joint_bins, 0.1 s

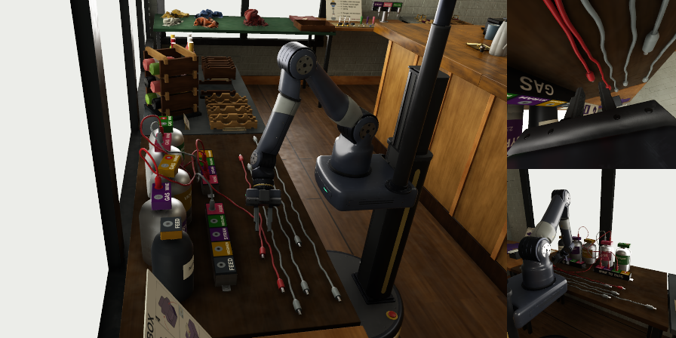R joints -13 53 107 89 41 29, 430 240 65, 9 70 -71, -99 13 1, 28. Torso joints 513. Base. Camera 698 1295 891, -18 -85 -49, -98 17 6

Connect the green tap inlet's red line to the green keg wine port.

128 129 127 128 128 128 58 128 128 128 128
